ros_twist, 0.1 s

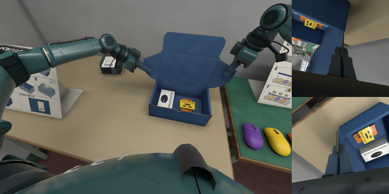R 599 -178 192, 5 20 -98, -96 29 1, 2. L 584 146 152, 28 -73 -62, 93 37 -2, 2. Base. Head 16 48. Camera 105 22 515, 64 18 -74, 28 -96 0

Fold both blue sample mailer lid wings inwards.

right_twist: {linear: {x: -0.038, y: 0.018, z: 0.000}, angular: {x: -0.01, y: 0.00, z: -0.63}}
right_gripper: {position: 0.000}
left_twist: {linear: {x: -0.035, y: -0.014, z: 0.001}, angular: {x: 0.02, y: -0.01, z: 0.65}}
left_gripper: {position: 0.000}
cmd_vel: {linear: {x: 0.000, y: 0.000}, angular: {z: 0.00}}
head: {pan: 0.00, tilt: 0.00}
